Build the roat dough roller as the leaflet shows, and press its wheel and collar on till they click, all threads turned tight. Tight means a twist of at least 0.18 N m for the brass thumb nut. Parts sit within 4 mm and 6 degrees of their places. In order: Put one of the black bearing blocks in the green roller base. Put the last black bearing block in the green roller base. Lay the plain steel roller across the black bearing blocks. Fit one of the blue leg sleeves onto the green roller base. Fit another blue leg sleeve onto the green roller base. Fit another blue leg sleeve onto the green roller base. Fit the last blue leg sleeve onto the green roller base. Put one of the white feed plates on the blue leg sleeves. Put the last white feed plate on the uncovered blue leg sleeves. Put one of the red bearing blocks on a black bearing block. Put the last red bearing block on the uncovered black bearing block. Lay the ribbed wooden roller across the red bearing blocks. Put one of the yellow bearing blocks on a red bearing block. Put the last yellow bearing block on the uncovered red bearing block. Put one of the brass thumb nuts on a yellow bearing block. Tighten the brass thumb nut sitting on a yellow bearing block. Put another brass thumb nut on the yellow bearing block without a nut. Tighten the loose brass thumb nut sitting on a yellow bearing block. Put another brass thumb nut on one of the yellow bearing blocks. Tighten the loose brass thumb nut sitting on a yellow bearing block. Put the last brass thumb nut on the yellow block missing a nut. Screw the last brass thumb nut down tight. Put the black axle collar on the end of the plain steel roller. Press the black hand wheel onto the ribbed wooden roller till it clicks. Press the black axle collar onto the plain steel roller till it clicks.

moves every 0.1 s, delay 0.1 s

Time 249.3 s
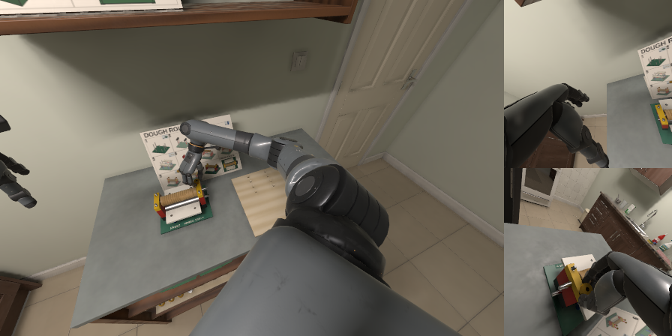C547 R440645368500600501438501421017t517530623i525565625m506562625r487540565e524587345 L380571304500600499580499440096t517513622i529394623m506393625r482393621e388532201 E447547

R501500499500553501500i499487496m500490496r500500497
R501500499500552501500r500500497
R501500499500550501500t503519494r500500497e531510486
R500500499500549501500r500500497
R500500498500550501500
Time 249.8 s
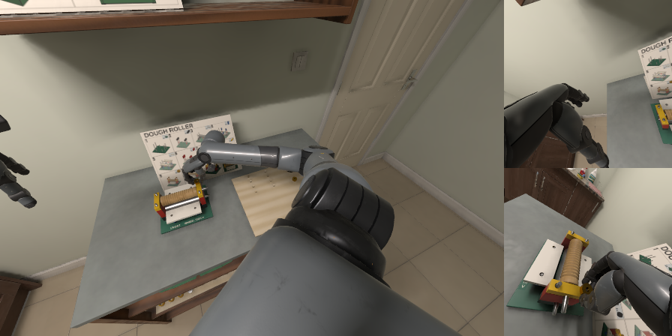C547 R440645368501600500400501507016t516531623i525564625m506561624r487540560e547590340 L380571304500600499580499440096t517513622i529394623m506393625r482393621e388532201 E447547

R500499498500552501500r500501498
R499499499501554500500
R499499499501554500500
R499499499501554500500t504519493r500501499
R499499499500554500500
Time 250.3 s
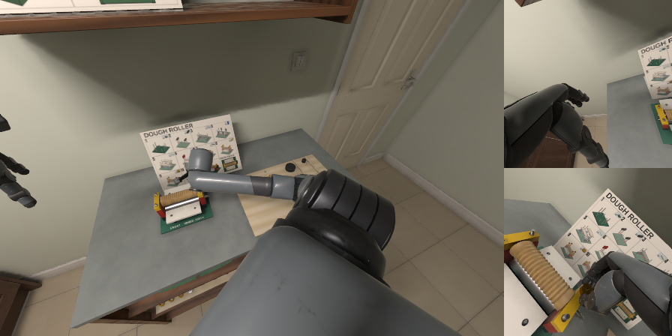C547 R440645368500600500451500587016t515530623i525564625m506561625r487541558e543607327 L380571304500600499580499440096t517513622i529394623m506393625r482393621e388532201 E447547

R499499500500554500500
R498499500501553499500
R498499499501538499500
R499499499501516499500
R499499499500504500500
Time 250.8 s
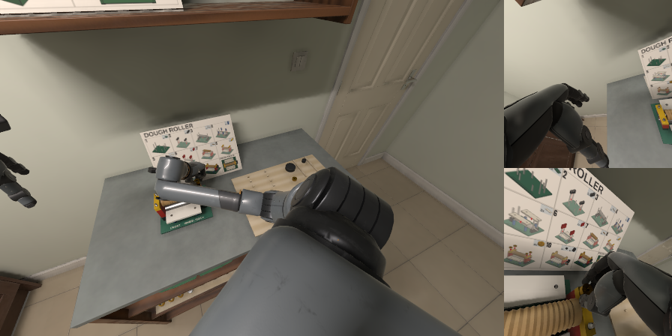C547 R440645368500600500532500595016t516530623i525563625m506561624r487542557e518615317 L380571304500600499580499440096t517513622i529394623m506393625r482393621e388532201 E447547

hold
Rt504518495i499490497m500492497r500501499
R499499499500497500500t502508498i500495499m500496499
R499499499500494500500t499500500i500501500m500501500r500499500
R499499499500480500500t500499500r500499501e522497509
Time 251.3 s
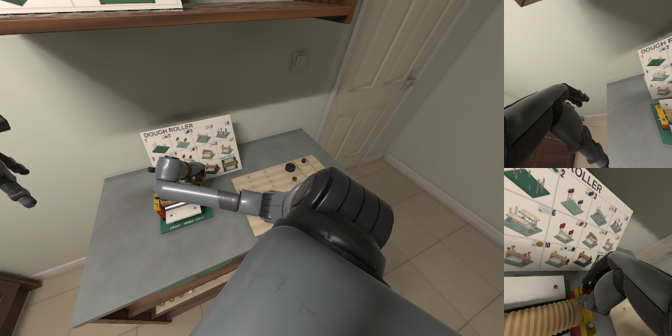C547 R440645368499600500530500595017t516529623i525564625m506561625r486543556e517615317 L380571304500600499580499440096t517513622i529394623m506393625r482393621e388532201 E447547

R500500499500461500500t500498500i500501500m500501500
R501500499500449500500t500498500i500502500m500501500
R501500499500446500500t500496500i500504500m500503500
R500500499500447500500i500504500m500507499r500499504e544476520
R500500500500447500500t501498500r500498506
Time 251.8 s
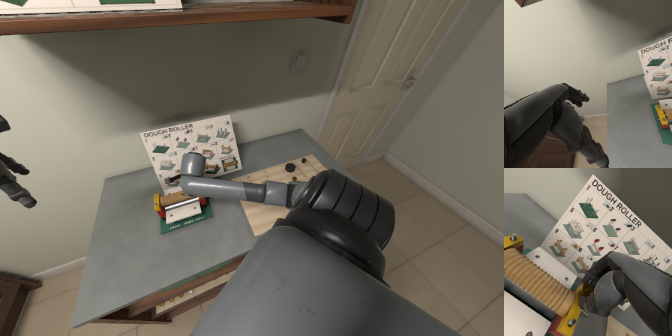C547 R440645368500600500453500588025t515525623i525568625m506566625r487542557e537611324 L380571304500600499580499440096t517513622i529394623m506393625r482393621e387532201 E447547

R501499501500447500500m500503500r500498506
R502499501500447501500r500500505
R501499502499448501500
R501500503499451500500r500500502e491469524
R500499503499452500500
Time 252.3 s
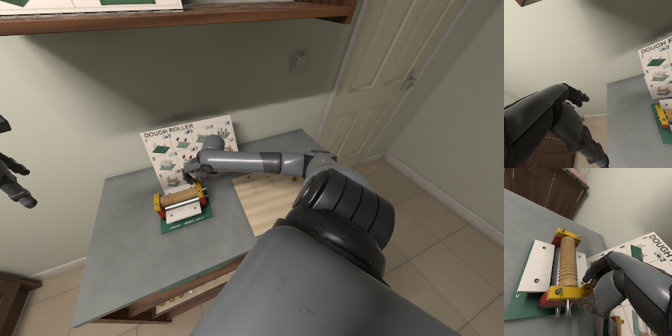C547 R440645368500600501400500508029t516524623i526570625m506570625r487540566e549592338 L380572304500600499580499440096t517513622i529394623m506393625r482393621e388532201 E447547

R500500501499450500500r500500501
R499499501500449500500
R499499500500447500500
R499499500499446499500
R499499500499446498500
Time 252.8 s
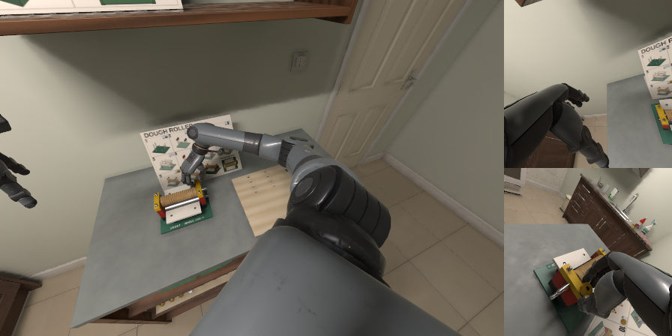C547 R440645368498600501436500423029t516524623i526570625m506570625r487540567e532586345 L380572304500600499580499440096t517513622i529394623m506393625r482393621e388532201 E447547

R499500499500446498500
R499499499501446499500
R500498499500457499500
R501498499500477498500
hold
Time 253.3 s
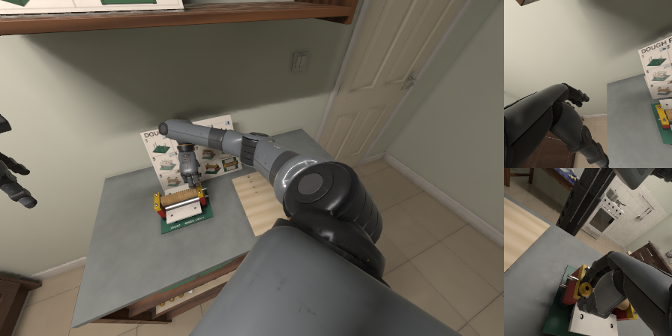C547 R439645368498600499519499402029t516524623i526570625m506570625r487540567e504581344 L380572304500600499580499440096t517513622i529394623m506393625r482393621e388532201 E447547

hold
hold
hold
R499500500500503500500t500501501i500497500m500497500
R500500500500509500500t500507501i499494500m500492500
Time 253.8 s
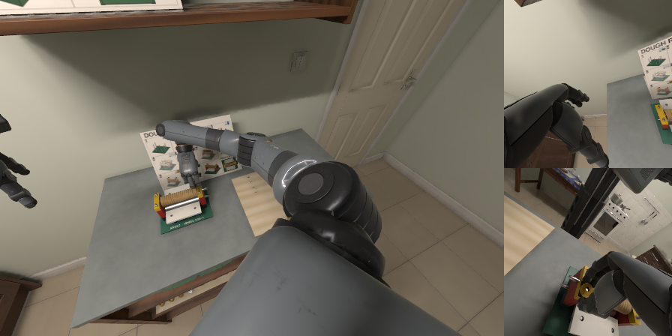C547 R439645368499600500521500402029t516524623i526570625m506570625r487540567e501581343 L380572304500600499580499440096t517513622i529394623m506393625r482393621e388532201 E447547

R501500500500526500500t500510500i499494500m500495500
R502500500500544500500t500506500i500499500m500494500e545510508
R502500500500552500500t501503499i500496499m500498499
R502500500499553501500t503511497i499492498m500495498r500500498
R502500499499554501500t504519494i499488497m500492496r500500497
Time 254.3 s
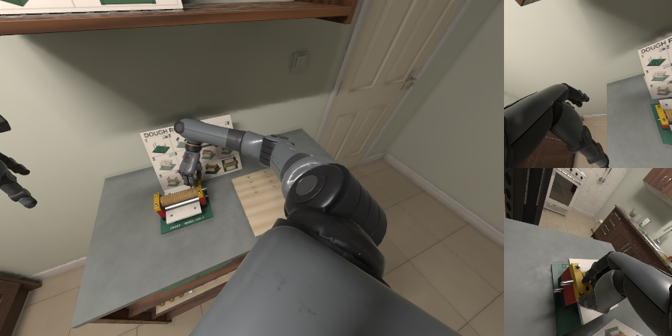C547 R439645368500600501456501410018t515530624i525565625m506563625r487540567e518585345 L380572304500600499580499440096t517513622i529394623m506393625r482393621e388532201 E447547

R501499499500554500500t504521493i499488496m500490496r500500497
R501499499500554500500i499487496m500490496r500500497
R501500498500553501500r500500497e541509486
R500499498500551502500i499487496r500500497e530518481
R499499497500550502500r500500497
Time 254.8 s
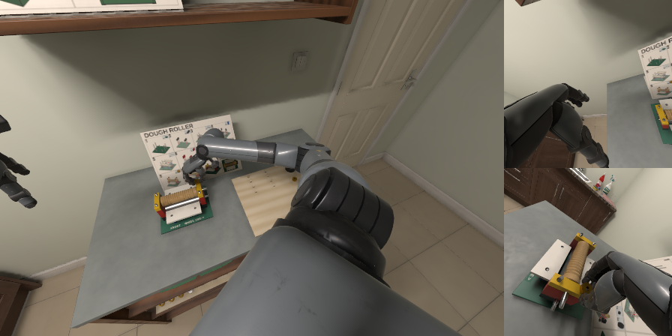C547 R440646368501600500401501489015t516531623i525565625m506562624r487540562e544589341 L380572304500600499580499440096t517513622i529394623m506393625r482393621e388532201 E447547

R499499497500551501500
R498499498500552501500t504521493r500501497
R498498498501553500500
R498498498501554500500
R497499499501554500500r500501499
